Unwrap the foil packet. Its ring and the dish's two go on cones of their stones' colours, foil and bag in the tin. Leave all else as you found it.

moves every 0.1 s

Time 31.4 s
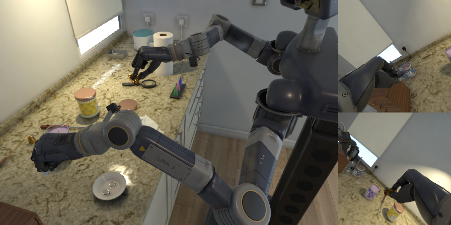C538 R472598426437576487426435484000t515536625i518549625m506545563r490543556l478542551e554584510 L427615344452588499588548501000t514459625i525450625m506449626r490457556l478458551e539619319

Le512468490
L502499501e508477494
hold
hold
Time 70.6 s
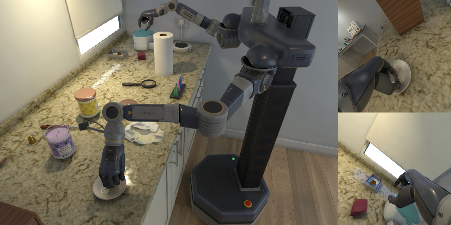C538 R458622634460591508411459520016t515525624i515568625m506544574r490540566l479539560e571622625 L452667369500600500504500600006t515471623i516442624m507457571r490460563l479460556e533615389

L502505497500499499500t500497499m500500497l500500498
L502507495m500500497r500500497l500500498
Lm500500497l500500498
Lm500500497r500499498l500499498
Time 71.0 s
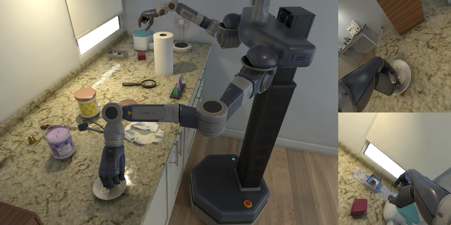C538 R458622634460591508411459520016t515525624i515568625m506544574r490540566l479539560e571622625 L452667369500600500504500600005t515470623i517443623m507457567r490460560l479460554e532615389

Li500502500m500499498r500499498
Lm500499498l500499499
Lm500499499r500499499
L502506498t500496500m500500501r500499501l500500501
L502505498t500495500i500502500m500500502
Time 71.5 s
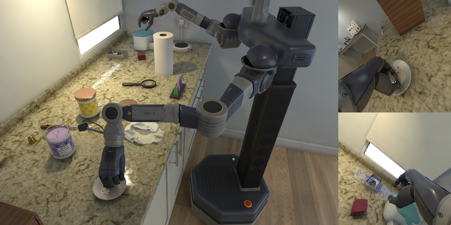C538 R458622634460591508411459520016t515525624i515568625m506544574r490540566l479539560e571622625 L452667368500600500504500600005t515470623i517445623m507455564r490459558l478459553e532615389

Lt500494499i500503499
Lt501492499i501505499
Lt501491498i501506498r500500499
Lt501492498i501506498m500500499l501500499
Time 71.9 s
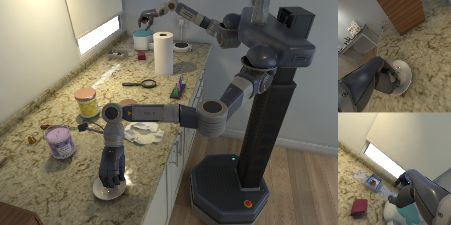C538 R457622634460591508411459520016t515525624i515568625m506544574r490540566l479539560e571622625 L452667368500600500504500600000t516467623i517448623m507456566r490458559l478459554e532615389

Lt501492498i501506498
Lt501491497i501507497m500500498r499499498l500499498
Lt501490497i501508497
hold
Lm500500498r500499499l500500499
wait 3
Lt501487496i502510496
Lt501486495i502511495
hold
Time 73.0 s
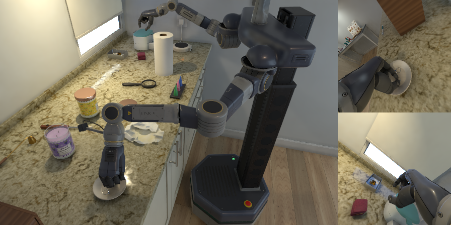C538 R458622634460591508411459520016t515525624i515568625m506544574r490540566l479539560e571622625 L452667368500600500503500600000t516466623i517448623m507455563r490457556l478458551e532615389

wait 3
L502505499
L502502499
L502495499e501494500
L502476499501501500500e500485499
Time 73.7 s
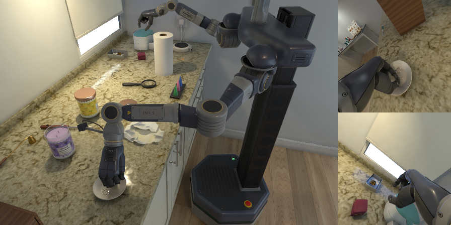C538 R457622634460591509411459520016t515525624i515568625m506544574r490540566l479539560e571621625 L453665368501600500504500600000t515466623i517448623m507455563r490457556l478458551e532614389

L502456500500503500500e501477499
L504451507500505500500t501490497i501508496e504477498
L507454514500506500500t501496499i501502499r500500499e506479497
L510468523500510500500t501498500i500501500e509485494
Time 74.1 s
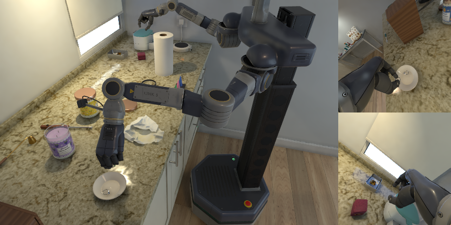C538 R457622634460591509411459520016t515525624i515568625m506544574r490540566l479539560e571621625 L454645372500600500512500599000t515466623i517448623m507455563r490457556l478458551e535604387

L514484533500515500500t501496499i501503499e516494489
L518494540501518500500t501494498i501505498e517498488
L519497544501518500500t501492498i501507497e513500491
L520499546500518500500t501491497i501508496e509502494
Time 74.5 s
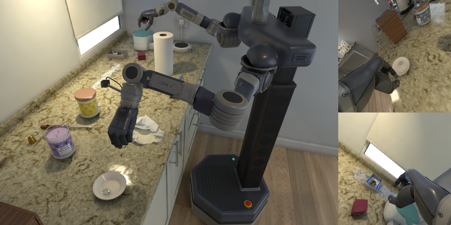C538 R457622634460591509411459520016t515525624i515568625m506544574r490540566l479539560e571621625 L462642391500600500538500592000t515465623i517447624m507455563r490457556l478458551e542602382

L520500547500518500500t501489496i501510495e506503496
L520500547501518499500t501488496i502511495e505500497
L519500547501518499500
L519500546501518500500
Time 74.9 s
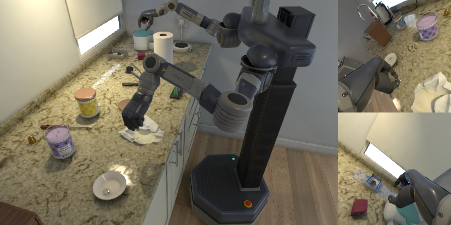C538 R457622634460591509411459520016t515525624i515568625m506544574r490540566l479539560e571621625 L470642412500600499562500578000t515466623i517448623m507455563r490457556l478458551e545602381

L520500546501518500500e497500502
L520500546501517499500
L519499547501517499500
L519500547501518500500
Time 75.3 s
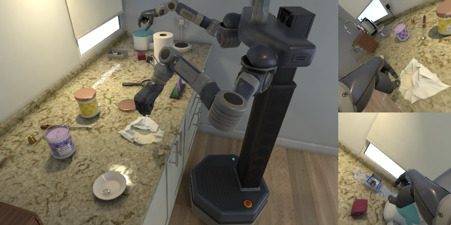C538 R457622634460591509411459520016t515525624i515568625m506544574r490540566l479539560e571621625 L477642431500600500579500561000t515466623i517448623m507455563r490457556l478458551e542603382

L520500546500518500500t501490497i501508497e487498508
L520499545500518500500t501492498i501506498e484497512
L520499546501518500500t500498500i500501500e482498515
L520500546501518499500e480499517
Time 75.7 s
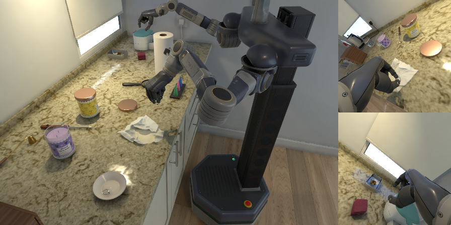C538 R457622634460591509411459520016t515525624i515568625m506544574r490540566l479539560e571621625 L486642452500600500593500537000t515465623i517447624m507455563r490457556l478458551e535602387

L519500546501518500500e479498520
L519500546501517500500t500498499e478498522
L520500545500517500500e477498526
L520499545500518500500e478498527
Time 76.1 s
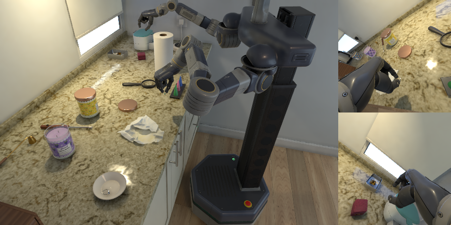C538 R457622634460591509411459520016t515525624i515568625m506544574r490540566l479539560e571621625 L495642475500600500600500507000t515465623i517447624m507455563r490457556l478458551e524600398

L520499546501518500500e479498529
R501499499 L520499546501518500500e480498531
L520499545501518500500e482499533
L520499545501518500500e484499534
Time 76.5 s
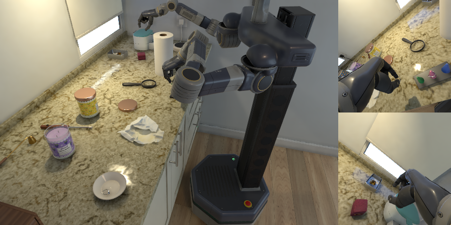C538 R457623634460591509411459520016t515525624i515568625m506544574r490540566l479539560e571621625 L503642497500600500598500479000t515465623i517447624m507455563r490457556l478458551e515599412

L518499542500516500500
L511500525500510500500
L504500507
hold
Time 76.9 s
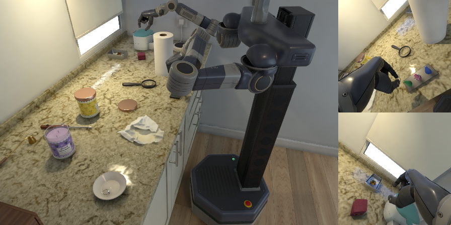C538 R457623634460591508411459520016t515525624i515568625m506544574r490540566l479539560e571621625 L507642506500600500594500467000t515465623i517447624m507455563r490457556l478458551e511599422

L501499497
hold
hold
L500515499
